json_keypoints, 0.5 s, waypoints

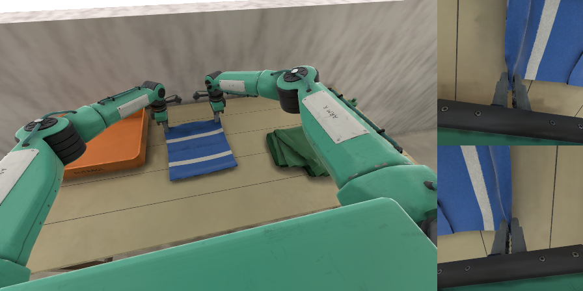R 763 -139 55, -6 0 -100, 100 6 -6, 4. L 748 118 52, -7 -1 -100, -100 -5 7, 7. Base. Head -12 52. Camera 132 -16 658, 60 -13 -79, -21 -98 0
{"right": {"points": [769.6, -138.7, 174.5, 750.4, -139.2, 55.4, 774.8, -137.8, 54.0]}, "left": {"points": [756.2, 118.9, 171.5, 734.7, 117.1, 52.6, 762.1, 118.5, 50.8]}, "base": [0.0, 0.0, 0.000], "head": [-0.209, 0.906]}

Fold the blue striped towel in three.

{"right": {"points": [719.9, -142.4, 220.4, 711.5, -142.4, 100.3, 731.4, -141.2, 100.6]}, "left": {"points": [707.4, 116.1, 218.2, 695.1, 115.1, 98.1, 722.2, 116.5, 98.3]}, "base": [0.1, 0.2, 0.000]}
